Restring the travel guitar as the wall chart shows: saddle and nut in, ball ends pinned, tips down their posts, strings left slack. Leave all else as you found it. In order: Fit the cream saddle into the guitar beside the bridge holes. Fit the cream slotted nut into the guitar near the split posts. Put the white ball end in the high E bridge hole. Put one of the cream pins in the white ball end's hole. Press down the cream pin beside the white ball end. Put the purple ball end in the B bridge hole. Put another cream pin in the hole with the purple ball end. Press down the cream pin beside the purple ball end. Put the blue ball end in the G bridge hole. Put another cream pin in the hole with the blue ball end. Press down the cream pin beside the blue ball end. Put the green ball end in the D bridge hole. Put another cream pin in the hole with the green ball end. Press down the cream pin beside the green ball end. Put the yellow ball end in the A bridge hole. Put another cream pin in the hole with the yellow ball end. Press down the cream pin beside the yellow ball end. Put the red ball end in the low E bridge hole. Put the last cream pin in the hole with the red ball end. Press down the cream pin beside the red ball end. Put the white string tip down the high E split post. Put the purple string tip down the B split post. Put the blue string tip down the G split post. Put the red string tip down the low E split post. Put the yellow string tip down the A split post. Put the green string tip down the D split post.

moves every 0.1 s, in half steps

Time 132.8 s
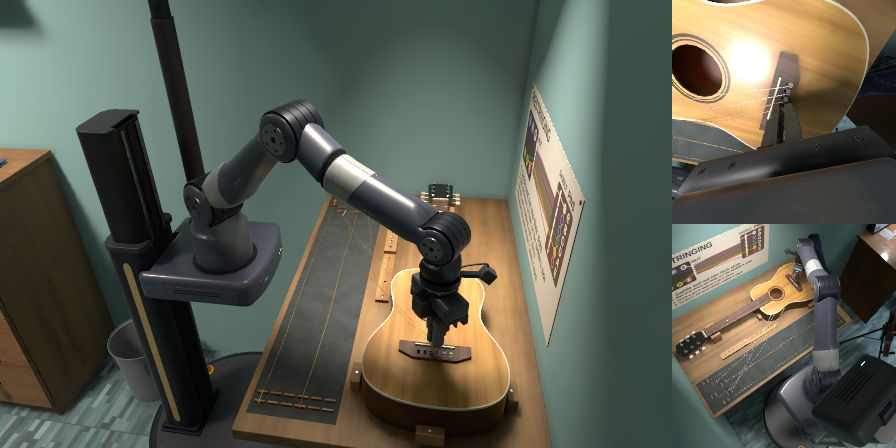C532 R539675418500600501540500408006e476588469

hold
R497498503
hold
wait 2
R498500501
R500504503
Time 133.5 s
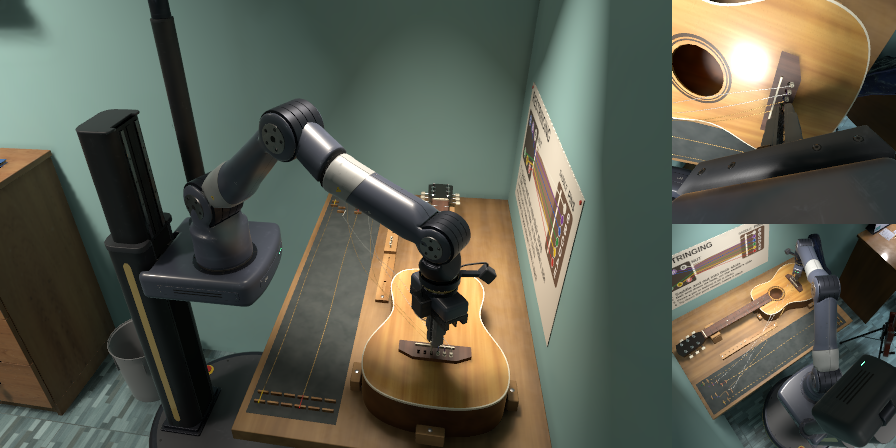C532 R538675419501600501540500408006e476588469

R500506503500498503500
R498508501
R498508501500500500500
R498510501
R498510501
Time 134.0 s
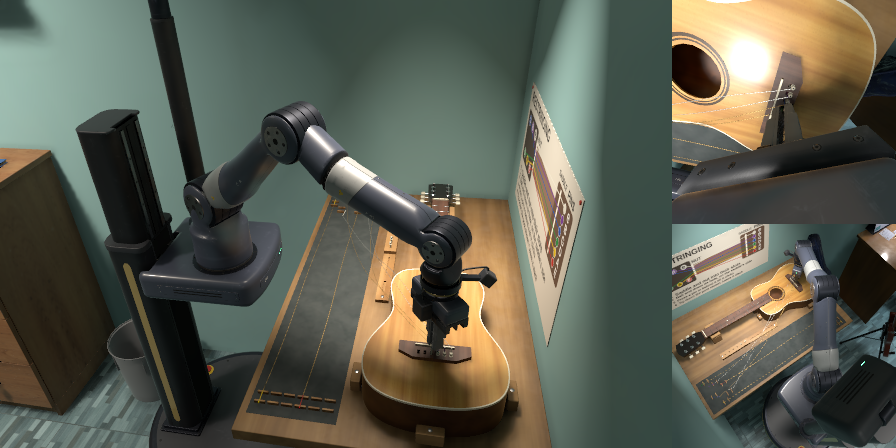C532 R539678419500600501540501409006e477589469

R498510501
R498508501
R498508501
R498508501
hold
hold
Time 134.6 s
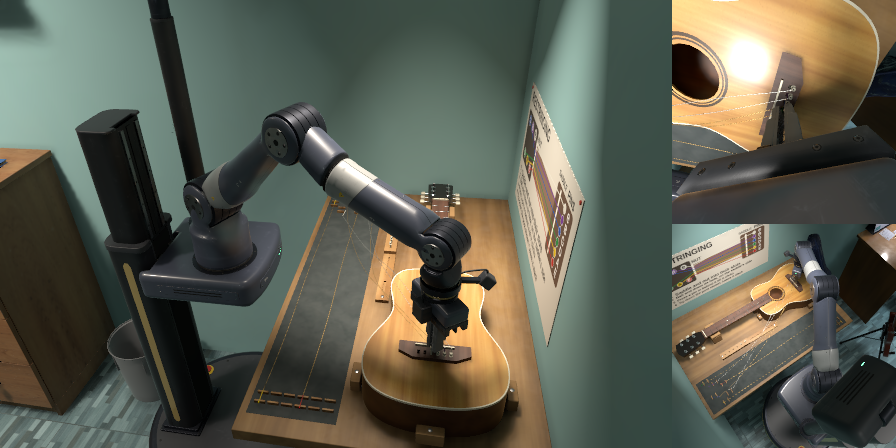C532 R539679419500600500540501409006e477589468

hold
R498498501
hold
hold
hold
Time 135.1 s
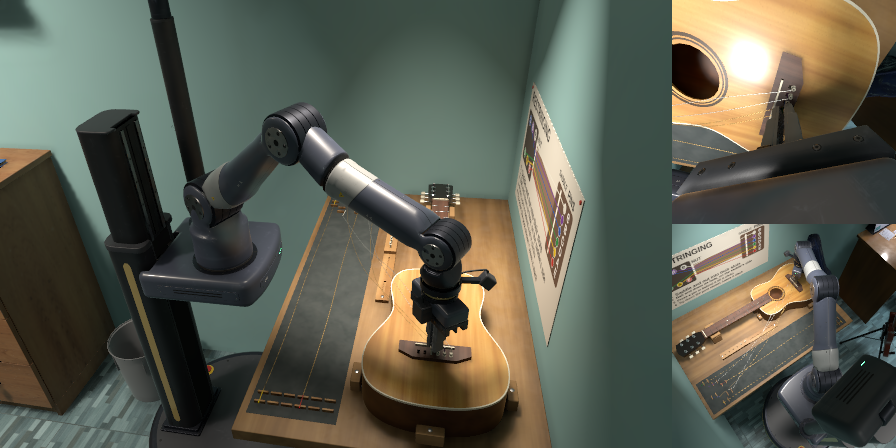C532 R539679419499600501540501409005e477589469

R500500500500500500510
R500500500500500500505
hold
hold
R496496501
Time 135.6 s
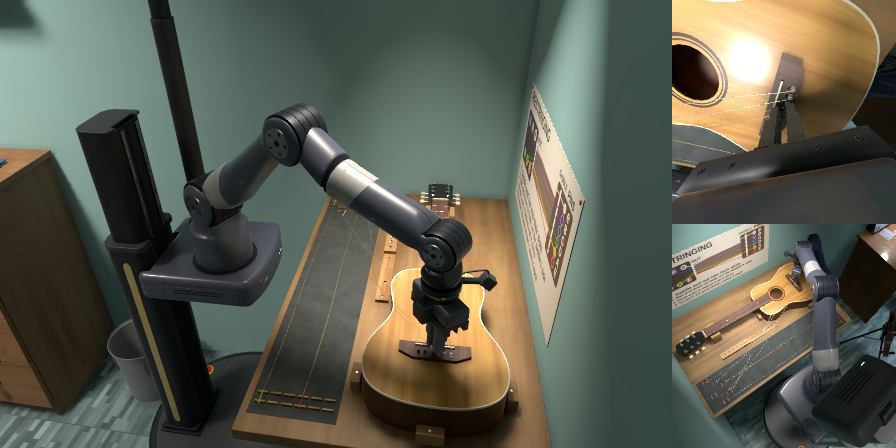C532 R539679419499600501540501409011e477590468

R496494501
R496490501500496500500
R496484501500486500500
R494482500499474498500
R492490496500458497500
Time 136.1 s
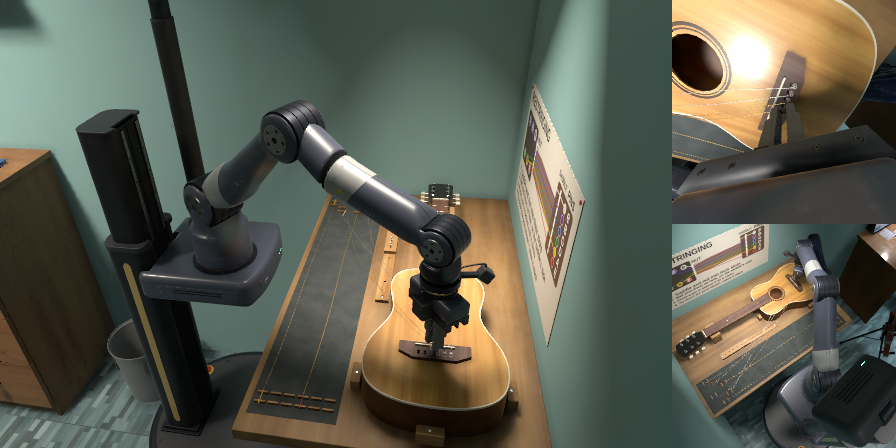C532 R538676419500600500550501413010e476588469

R489496496502446499500
R489498496500442500500
R489498496499440498500
R489498496499440498500
R489500496500446500500
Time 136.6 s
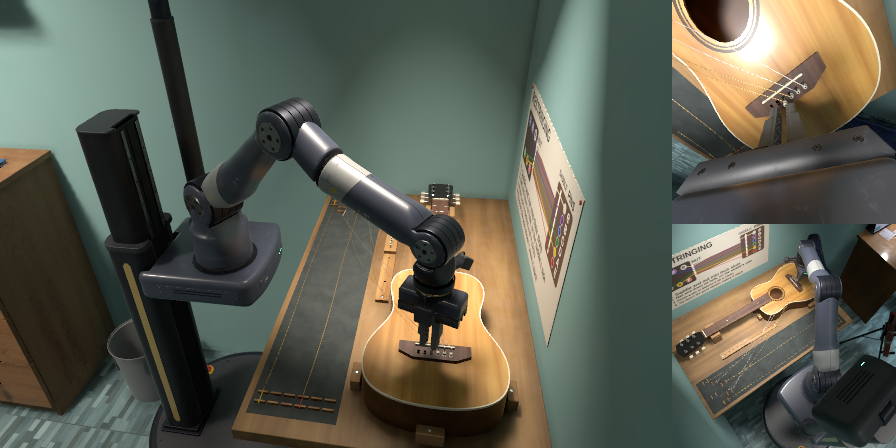C532 R536676418500600501588500452010e474587469

R490502498500460500500
R494506500502474499500
R497510500500488500500
R497514500
R498514501
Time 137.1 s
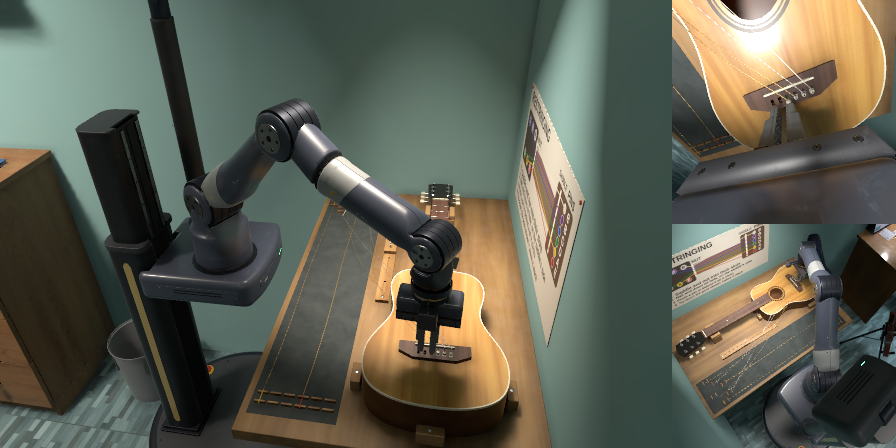C532 R535677417500600501596500472010e474587468

R498516501
R498518501
R497522503
R497522503
R498518501
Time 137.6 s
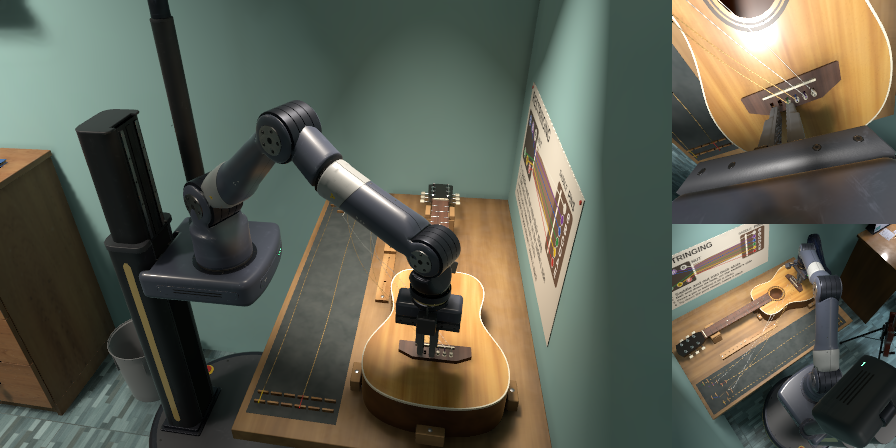C532 R534680417500600501596500472010e475588467

hold
hold
R498504501
R497496503
R494480502497500500500
R487462503493498501503
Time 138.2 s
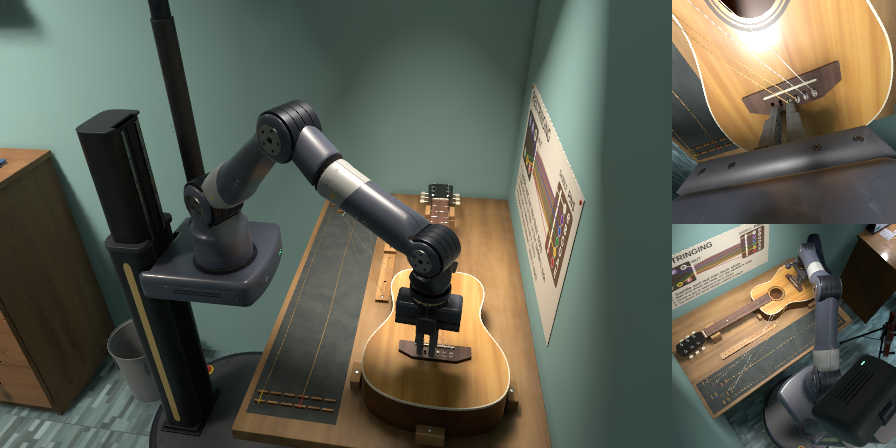C532 R534679417500600500596500472010e474587468

R474460506484496503500
R462468508477494507500
R452472509470492507500
R445478507467492507500
R434488509467494507500
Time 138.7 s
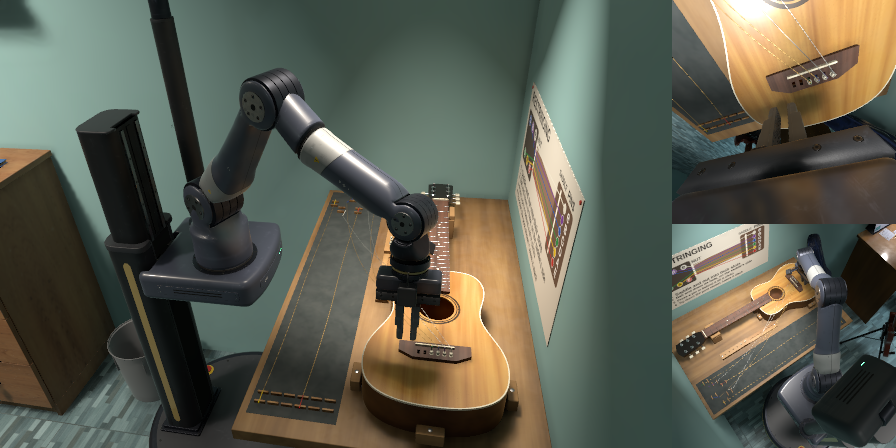C532 R524671419496597477598499479014e466574479

R426500508465496508500
R414512504464498510500
R410520502465500508500
R406524500465500508500
R405526502464500507500
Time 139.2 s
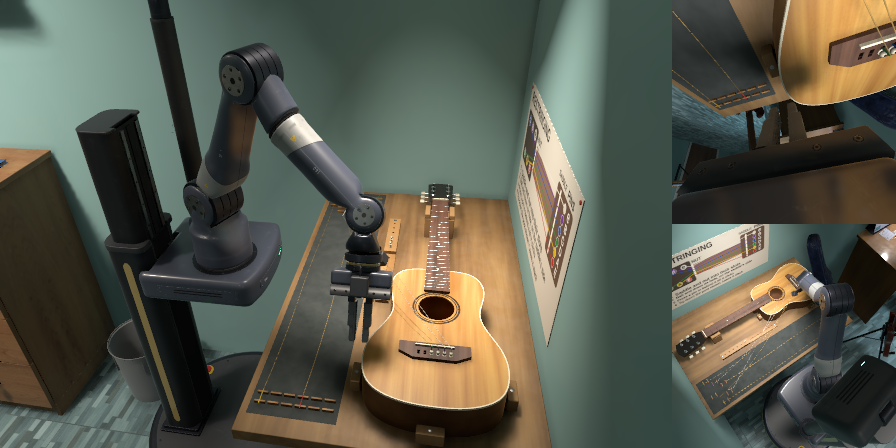C532 R503674420490586449598500481014e457566487

R406524503464500507500
R406522503462502508500
R408522502462502508500
R409522501465500508500
R412524501467500507500
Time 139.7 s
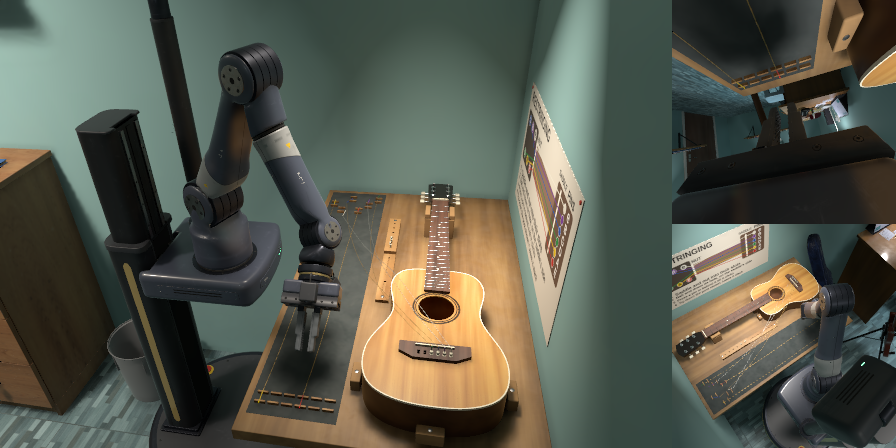C532 R475681421485561422598500481014e458567486

R419526503468500506500
R439530502479500502500
R455536499488500502500
R466538497
R472538498497502500500
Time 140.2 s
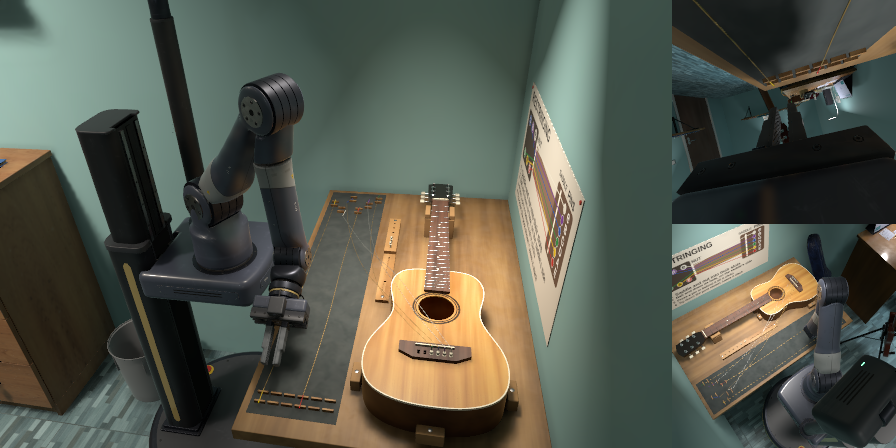C532 R459690421484546413598500481014e468578473

R480530498
R489520499
R494508500
hold
hold
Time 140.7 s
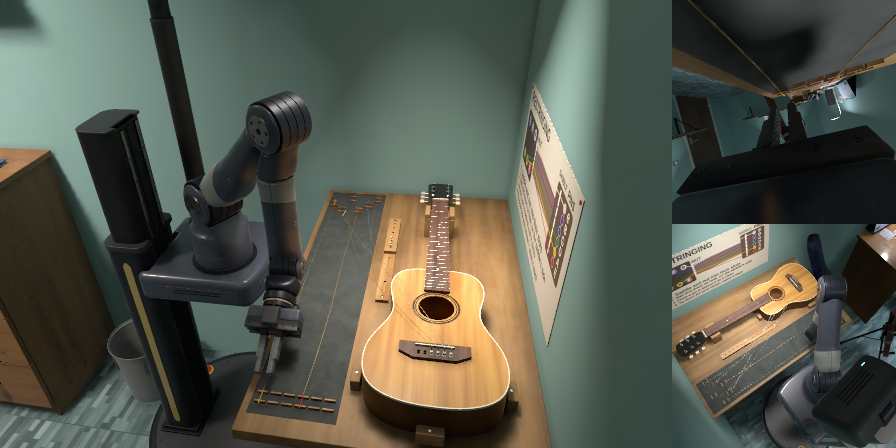C532 R456695421483545413598499481014e471584468

hold
hold
R500500500
R502500499
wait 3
R498504494
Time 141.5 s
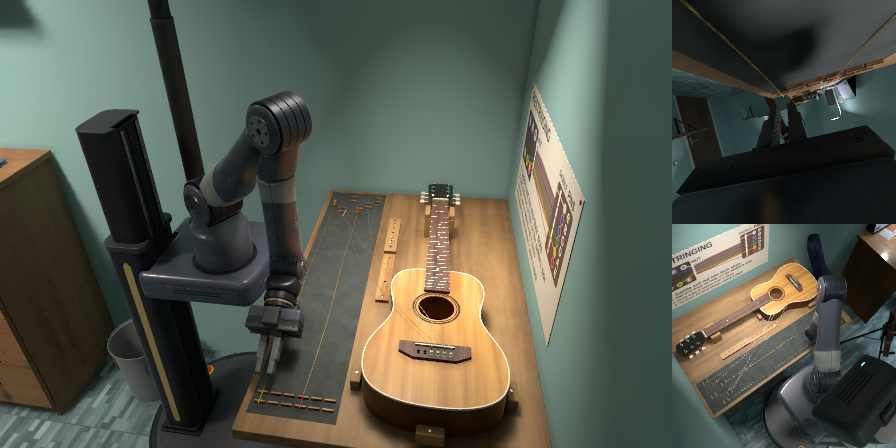C532 R457695420483545413598499481014e471584468

R495508488500500500496
R495512481
R495514475
R493516477
R496514483
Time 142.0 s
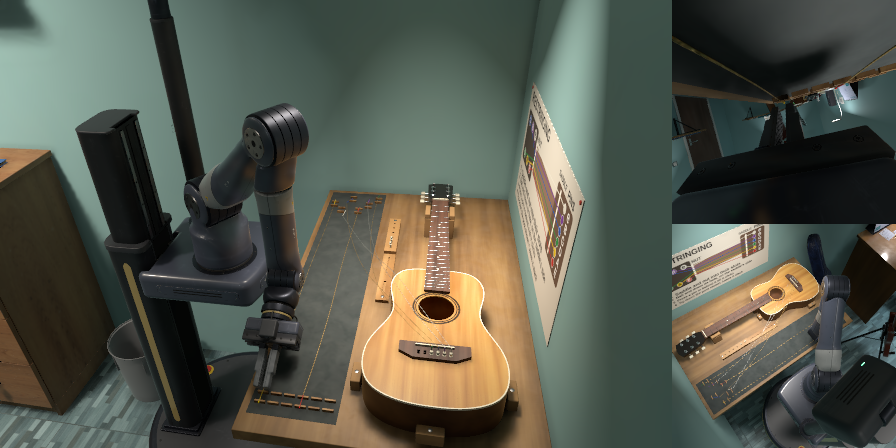C532 R455699415483545413598499480009e469587463

R498510491
R500506497
hold
hold
R498500501500500500491
hold
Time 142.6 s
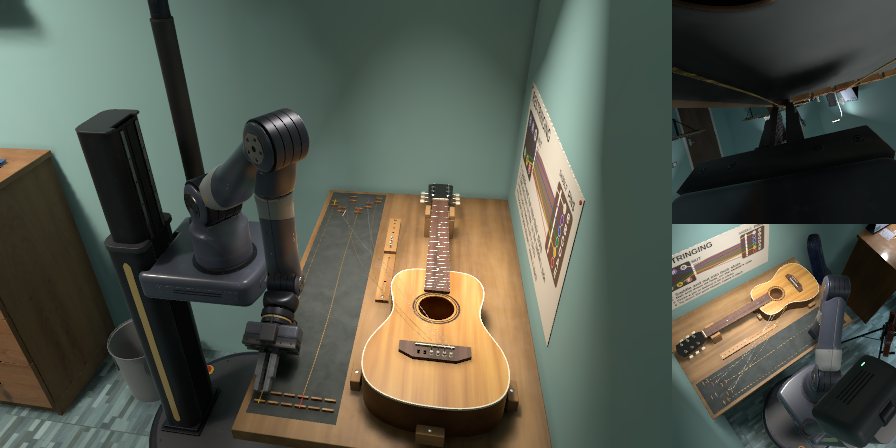C532 R455700414483545413598499481009e470589461

hold
hold
hold
hold
R498492501
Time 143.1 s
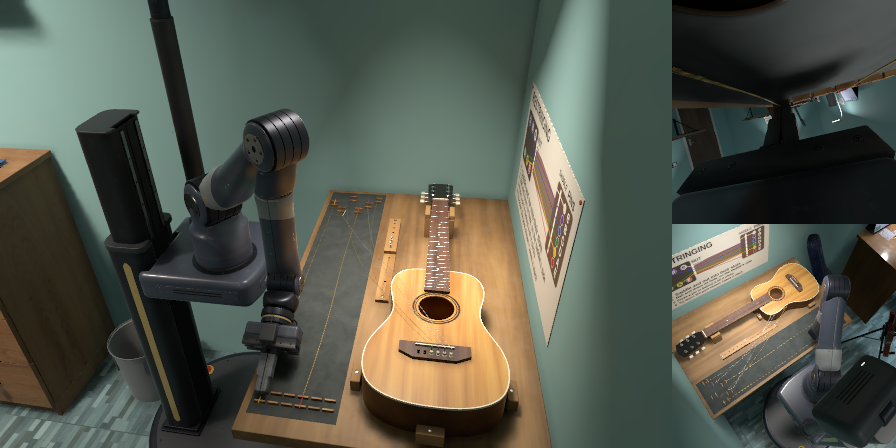C532 R455700414483545413598499481001e470589461

R500484503502500499500
R505464509505502496500
R511444517509504495500
R518426524515508490500
R519416529518510487500
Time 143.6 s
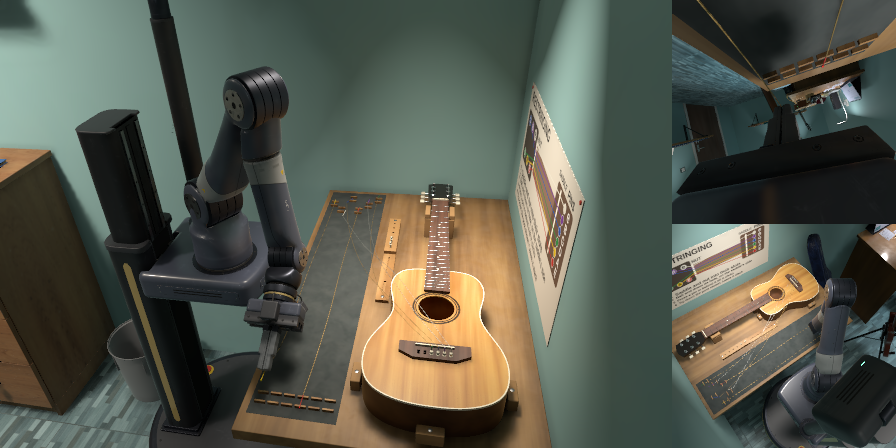C532 R458689417482552417597496477001e461574474

R523410530520510486500
R524410532521510485500
R527410532521510485500
R527408532521510485500
R529410531523510483500
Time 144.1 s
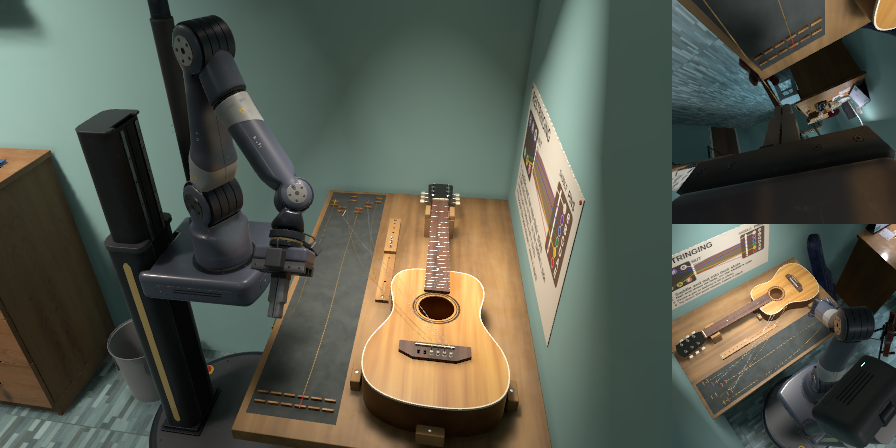C532 R465663426484569430593488466001e434556502

R530414530523510483500
R542432525524512485500
R556454520527512485500
R571474516527512482500
R581488513527514482500
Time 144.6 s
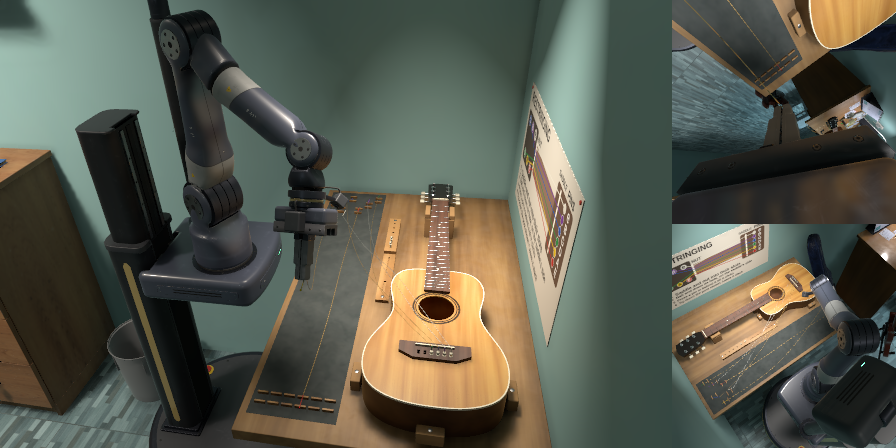C532 R481646433491587452586482452001e427555509

R586496512527514482500
R588496512529514481500
R587494513529514481500
R586494512529514481500
R586494512529514481500
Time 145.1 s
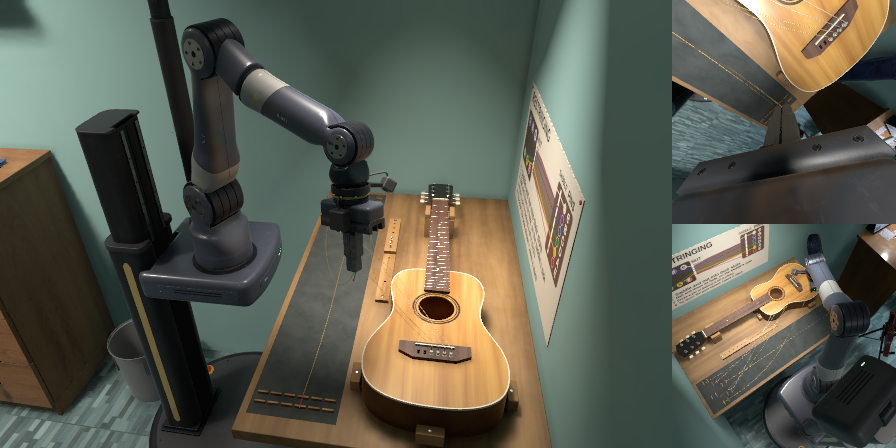C532 R503645437501597474577483438001e439557500

R585496507527514480500
R574510498527514480500
R561526485527514480500
R545546470529512481500
R533560459527512480500
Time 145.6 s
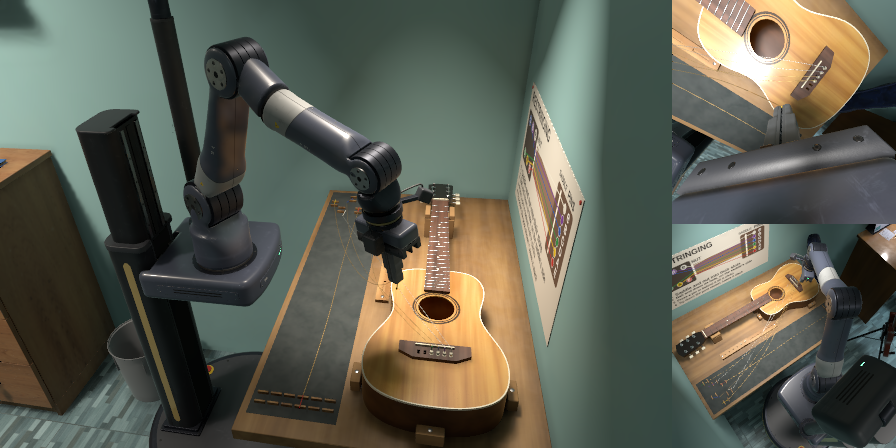C532 R522650435517599500565488425001e451564487

R529566454527514480500
R528566453526514481500
R528566453526514481500
R528562458524512482500
R523552468517510486500
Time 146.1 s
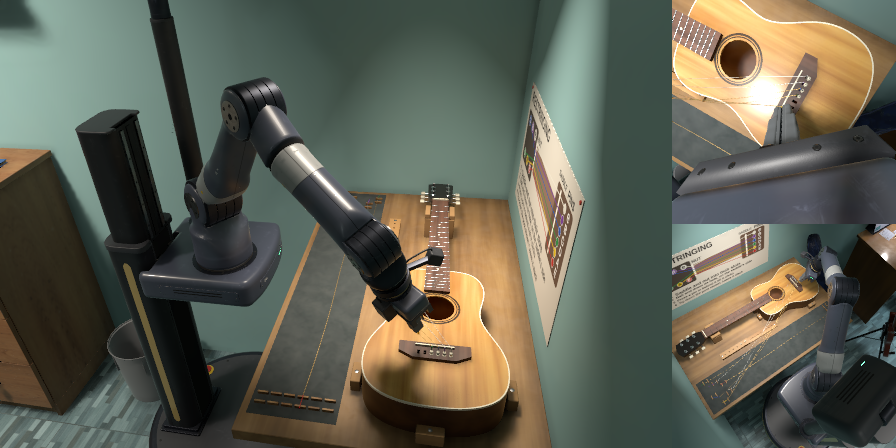C532 R530668422535591521554498416001e460577468

R516542479511506491500
R508526491505504496500
R503514497502502499500
R500504503
hold
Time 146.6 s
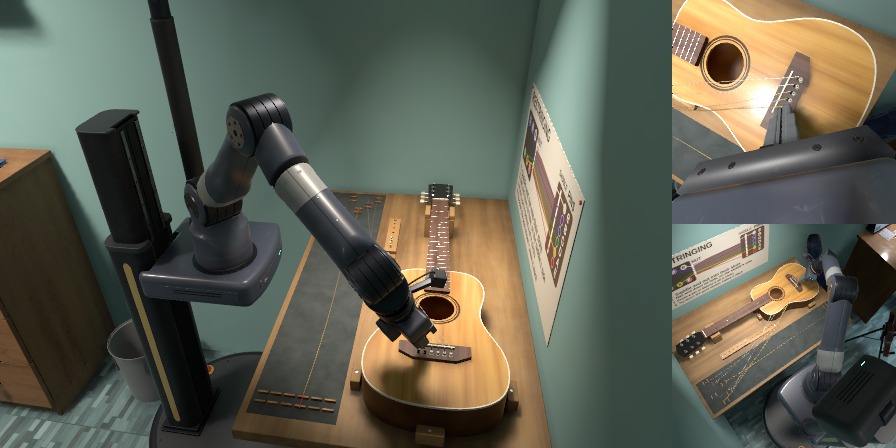C532 R533675419539589524551501414001e463582463

hold
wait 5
R498500501
R498502501
R500506503
R500510503
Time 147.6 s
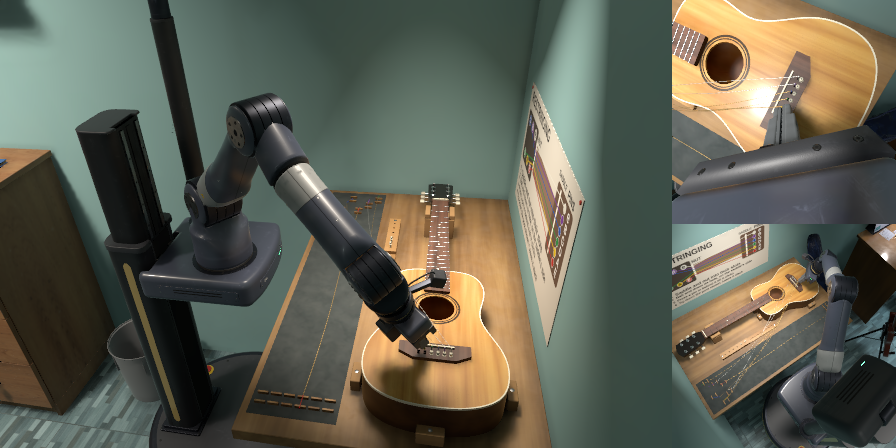C532 R533676419539589524551501414001e463582463

R498510501
R498510501
R498508501
R498510501
R498510501
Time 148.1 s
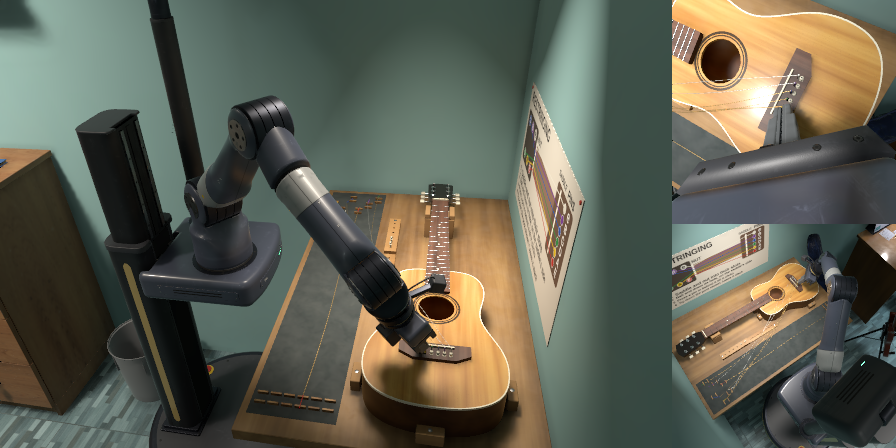C532 R533679419540589524551500414001e463583462

R498512501
R498512501
R498512501
R498512501
R498512501
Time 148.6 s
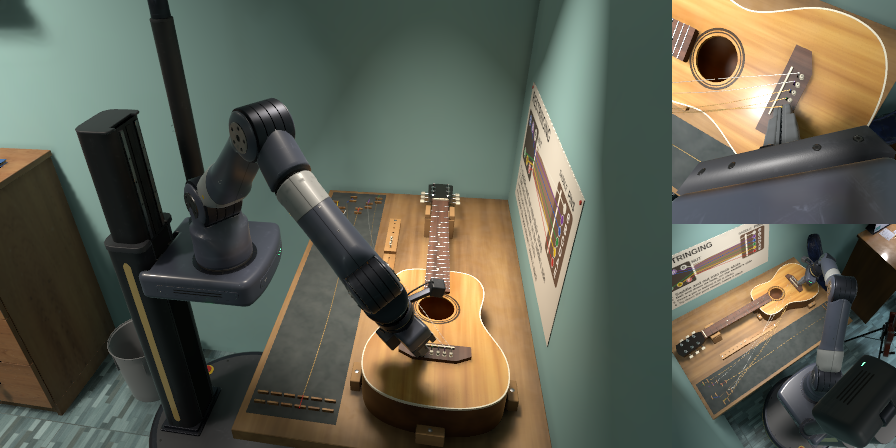C532 R533681419540588524551500414001e464584461

R498508501
hold
hold
R500500500500500500500
hold
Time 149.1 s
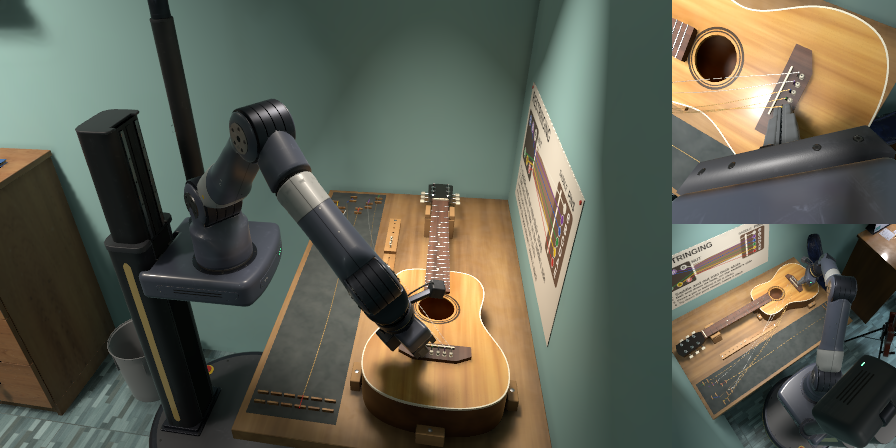C532 R533681419540588524551500414001e464585461

hold
hold
R498498501
hold
hold
hold
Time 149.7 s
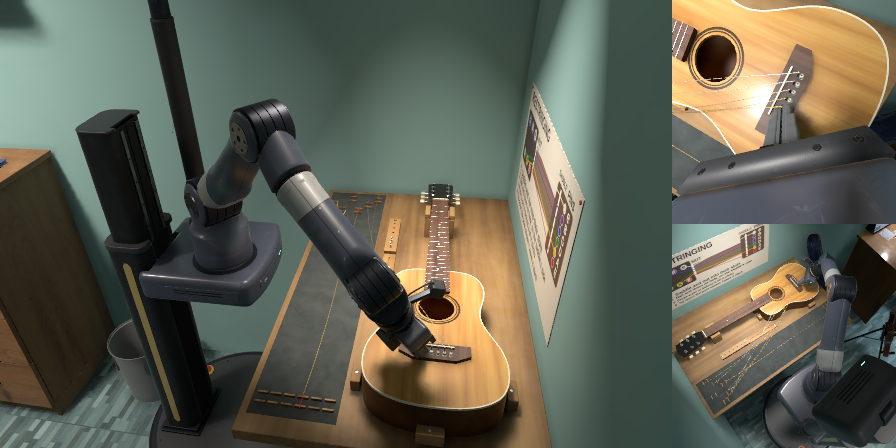C532 R533681419540589524551500414001e464584461

R498498501500500500510
R498498501500500500507
hold
R498496501
R498492501
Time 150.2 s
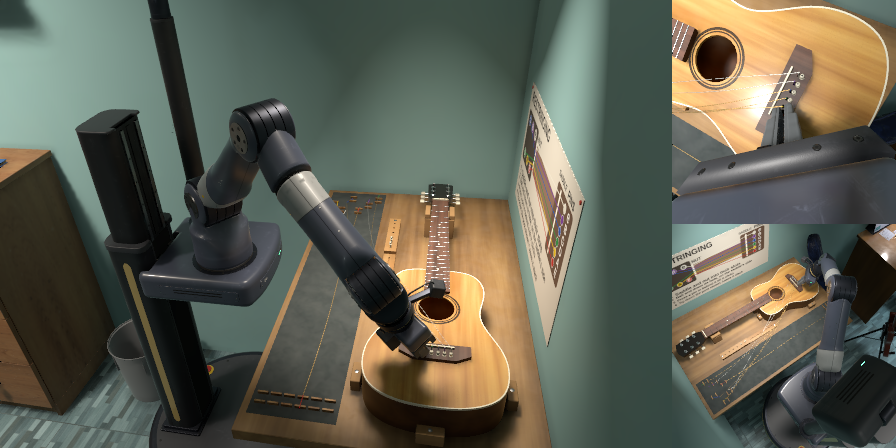C532 R533681420540589524551501414005e464584461

R498478504498500501500
R498462510497500503510
R499458527493502511500
R497464547490506519500
R499472567488508523500
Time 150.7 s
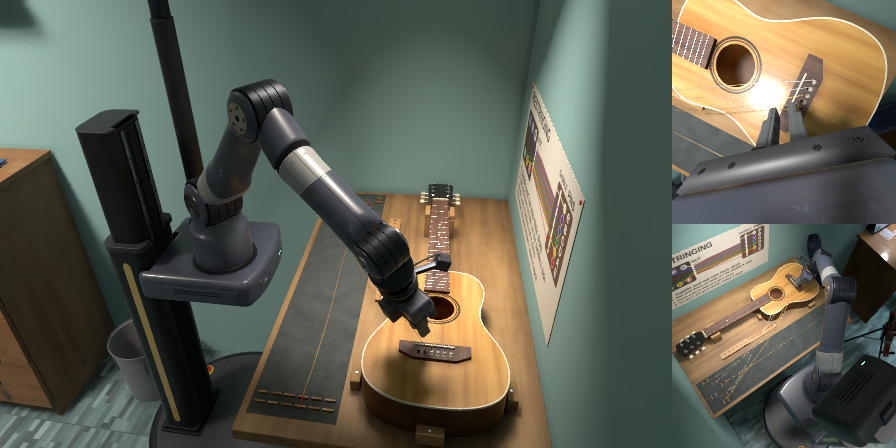C532 R533672427531593518548500413015e463578469

R496478579488506526500
R495492590491504521500
R494504599493504514500
R494510602495504509500
R494512605496502508500
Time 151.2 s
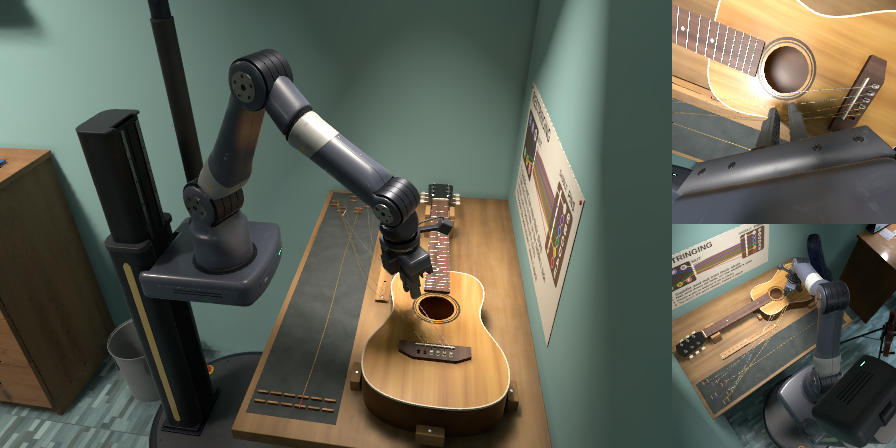C532 R532672450518598509545501410015e462569485

R495514606498502507500
R494514607498502507500
R494514605496502508500
R495514606496502508500
R495514606498500507500
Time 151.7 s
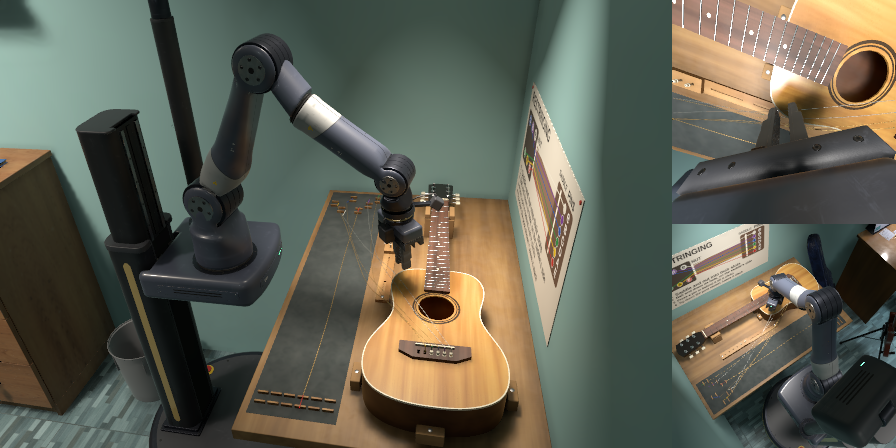C532 R531676483510599505543500410015e462565499

R494514605498500507500
R493514603498502507500
R492514606498502507500
R495514606498502507500
R495514603496502508500
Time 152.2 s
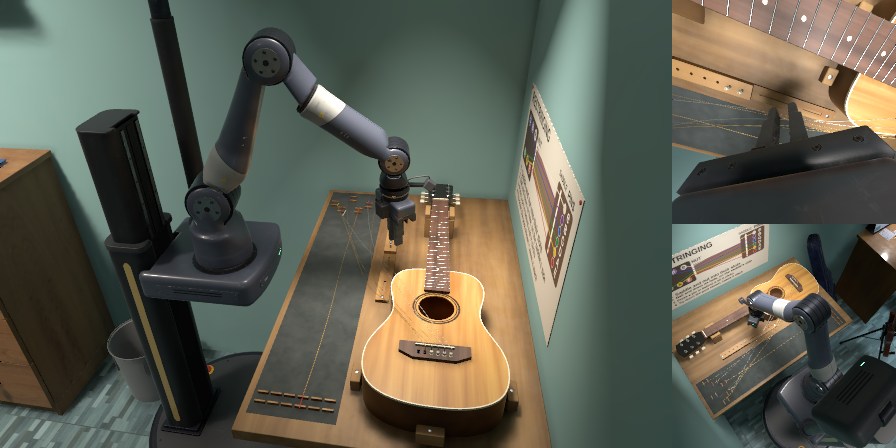C532 R530680512503600502541500409015e464565511

R496516595498502507500
R497520581498502504500
R502524564
R504530551
R504530541
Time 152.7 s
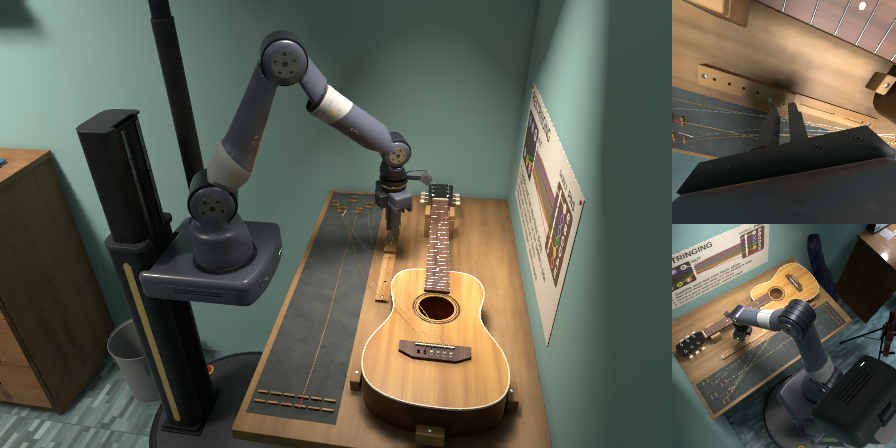C532 R530688531500600500540500408015e469569521

R504528536
R503522529
R503516519
R502508509
hold
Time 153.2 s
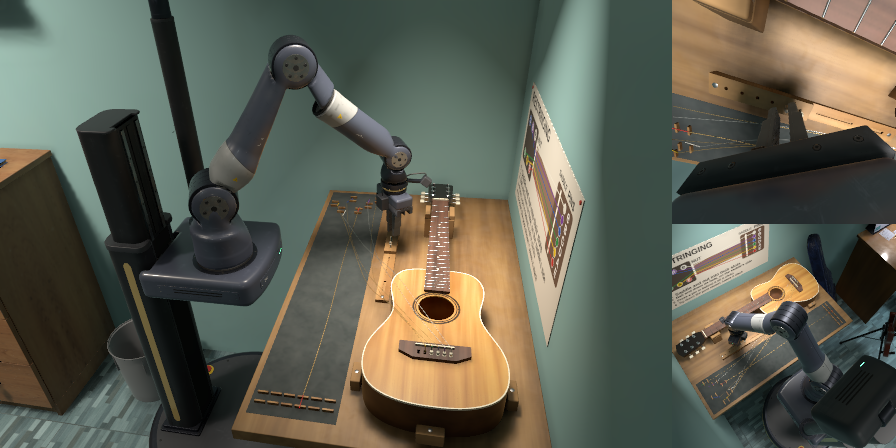C532 R531692537500600500540500408015e474572525

R497498500
hold
hold
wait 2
R499500496
hold
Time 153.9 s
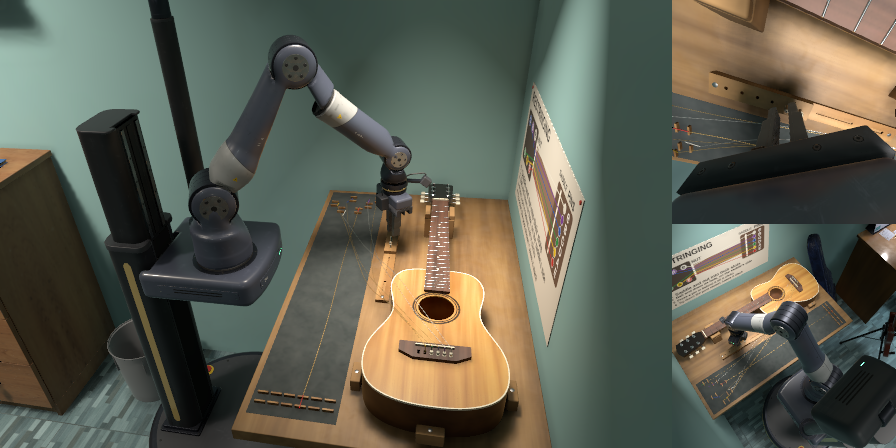C532 R531692537500600500540500408015e474572525

hold
hold
R497502497
R497508497500500500497
R499512498
R500514497
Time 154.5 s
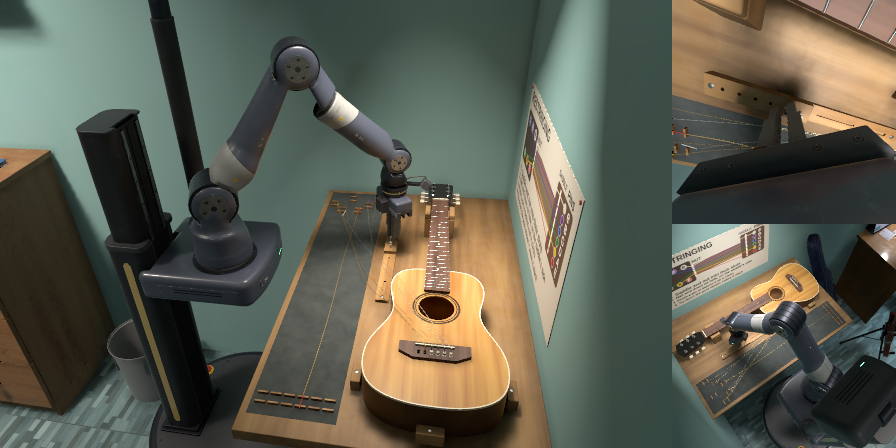C532 R531695537500600500540500408012e475573525

R500510497
R499506498
hold
hold
R499498498500500500488
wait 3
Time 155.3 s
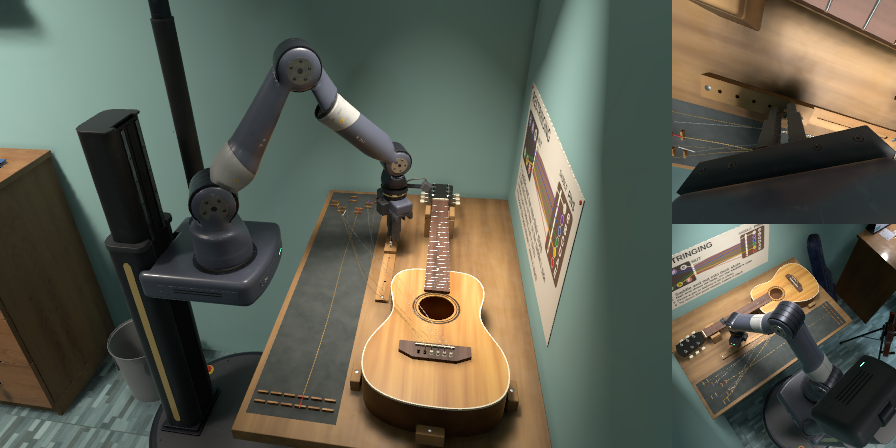C532 R531696537500600500540500408012e476574525

hold
hold
hold
hold
R497490500
R497478497
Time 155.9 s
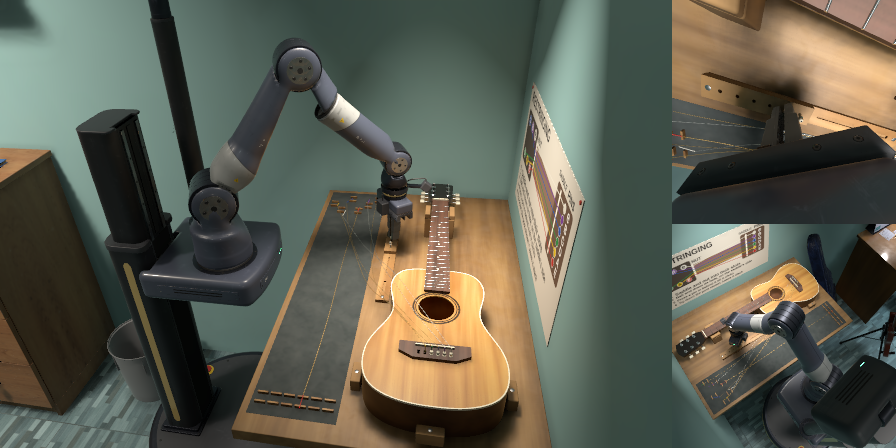C532 R531695537500600500540500408006e475573525

R498460491
R500446484
R497436466501500502500
R499432446
R500434429
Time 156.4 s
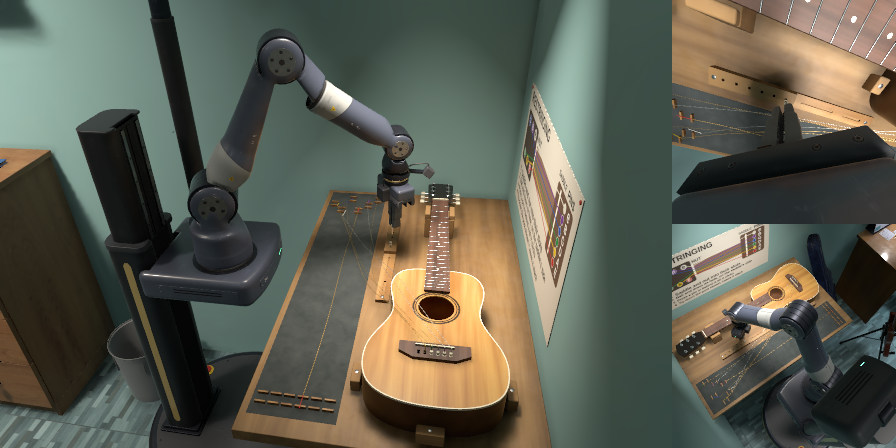C532 R531680529500600501540501408006e467567520

R501444421
R501460411
R503476404
R503486398
R503490395
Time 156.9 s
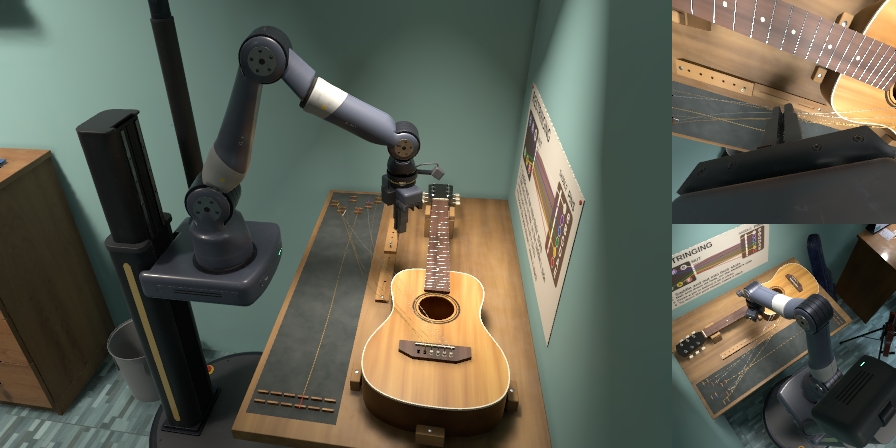C532 R532671505500600501540501408006e462564510

R503492395499500498500
R503492395
R503490398
R503490398
R503492395
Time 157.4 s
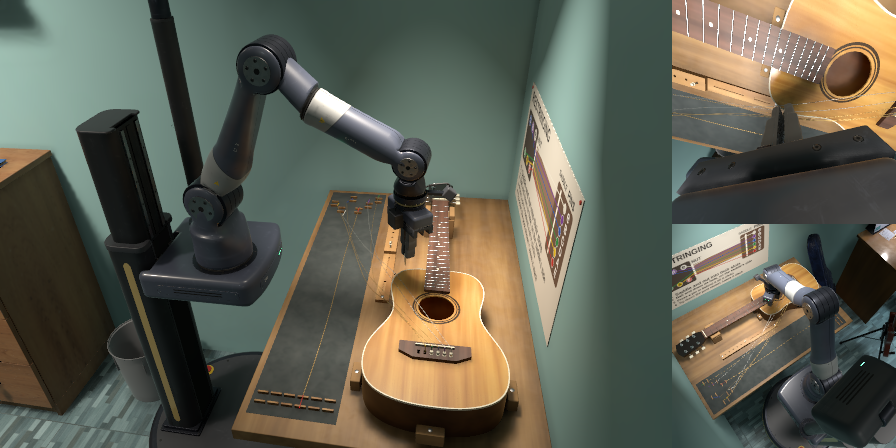C532 R534668476500600501540501408006e464567499

R503492395
R502492397
R503490398
R505490397
R503494398
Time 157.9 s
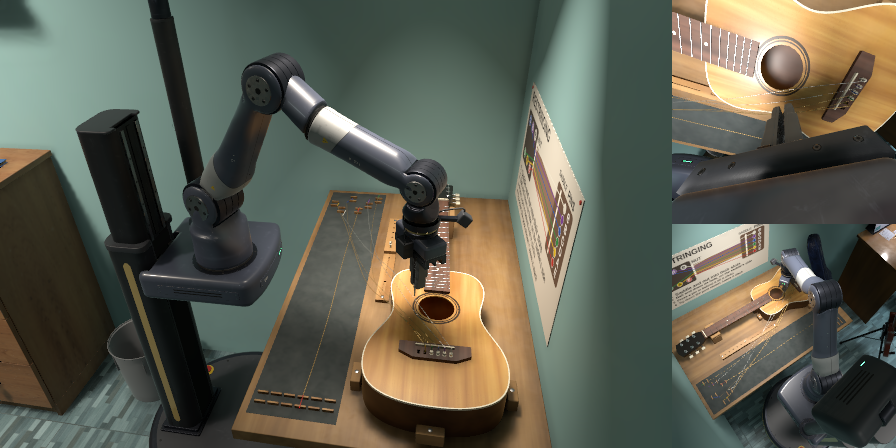C532 R535666447500600501540501408006e468572486

R502500399
R502506399
R501512411
R499520428
R500526456
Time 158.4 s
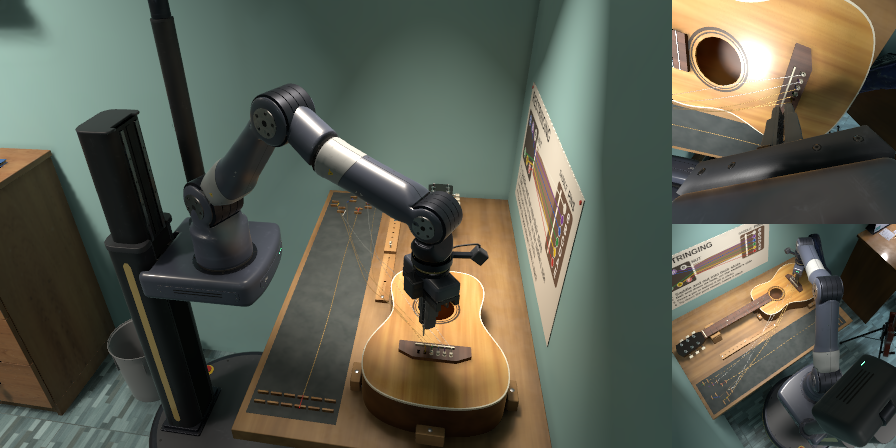C532 R535669422500600501540501408006e473583472

R500530479
R500524494
R498516501
R498506501
R498500501
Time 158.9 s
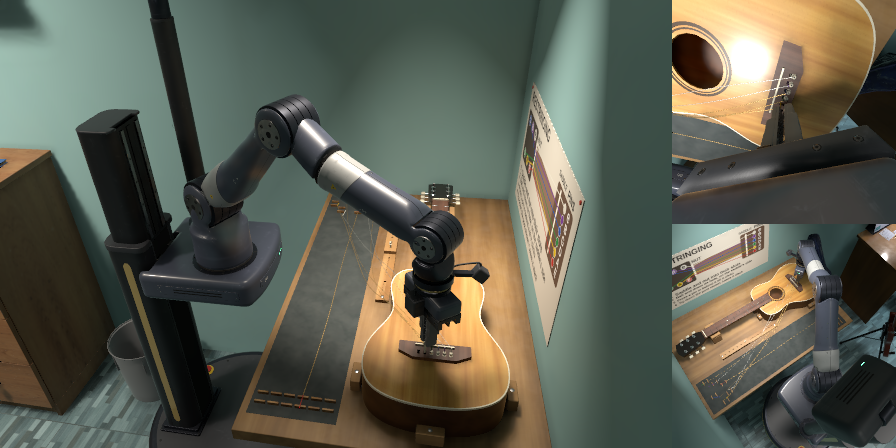C532 R535675419500600501540501408006e474586469

hold
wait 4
R497498503
hold
hold
hold
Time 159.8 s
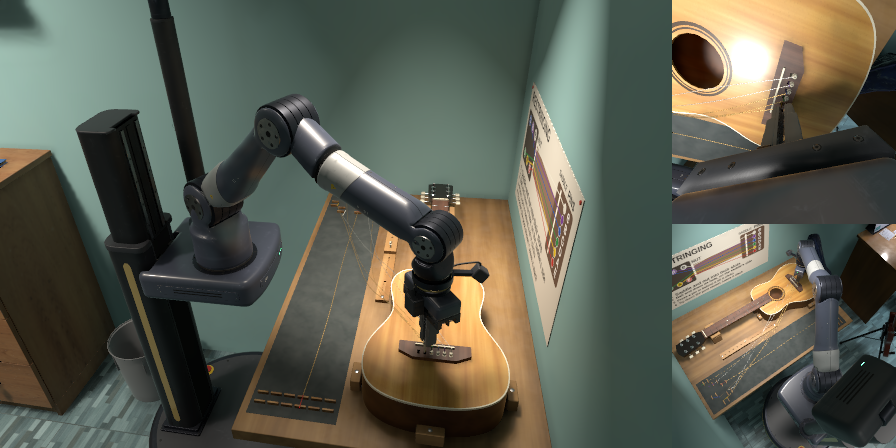C532 R535675419500600501540501408006e474586470

R498500501
R500502503
R500504503498498501500
R500504503
R498504501
